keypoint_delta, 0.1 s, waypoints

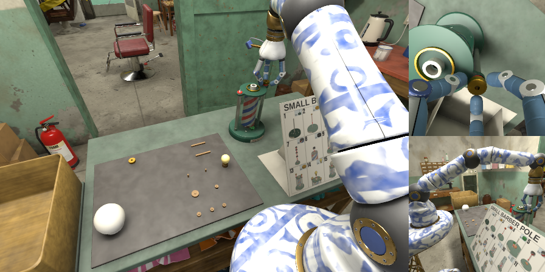R 230 362 721, 0 100 1, 92 0 40, 30, tips 0 -23 146, 20 11 146, -20 11 146. Base. Camera 589, -1 66 75, 100 1 0

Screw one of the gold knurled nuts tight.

R501501500525500478472500521t500500500i499499500m500499500 B500500500
